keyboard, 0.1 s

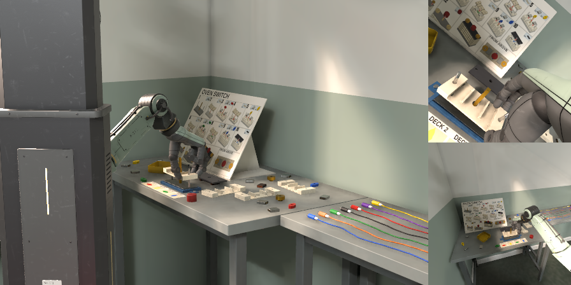R -85 487 2062, 3 100 3, 80 -4 59, 45, tips 21 23 149, 30 85 149, 8 89 149, -14 52 66. Base. Camera 545, 0 19 98, 100 0 0

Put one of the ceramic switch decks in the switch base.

> f7 x15 thumb 0 -2 0 index 0 1 0
